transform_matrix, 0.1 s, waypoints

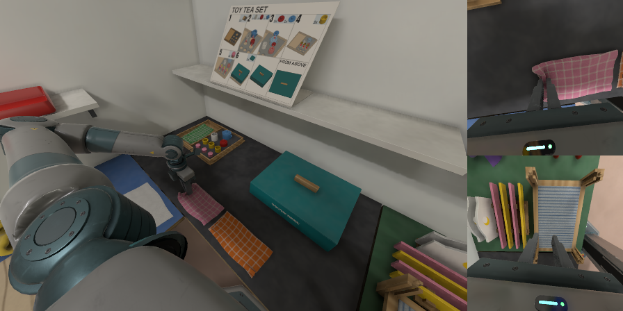R 393 -389 981, 0 3 -100, -98 21 1, 36. L 323 477 774, 1 -2 -100, -9 -100 2, 9. Base. Head 38 42. Camera 118 52 1378, 58 46 -67, 62 -79 0
right matrix: -0.211 -0.977 -0.003 0.393 -0.977 0.211 0.027 -0.389 -0.026 0.009 -1.000 0.981; gripper: 0.036
left matrix: 0.996 -0.093 0.011 0.323 -0.093 -0.995 -0.021 0.477 0.013 0.020 -1.000 0.774; gripper: 0.009
base: 0.000 0.000 0.000
head: 0.663 0.734

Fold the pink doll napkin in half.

right matrix: -0.211 -0.977 0.007 0.393 -0.977 0.211 0.032 -0.390 -0.033 0.000 -0.999 0.981
left matrix: 0.996 -0.090 0.013 0.322 -0.090 -0.996 -0.023 0.475 0.015 0.021 -1.000 0.783; gripper: 0.007
base: -0.001 0.000 0.001
head: 0.647 0.736
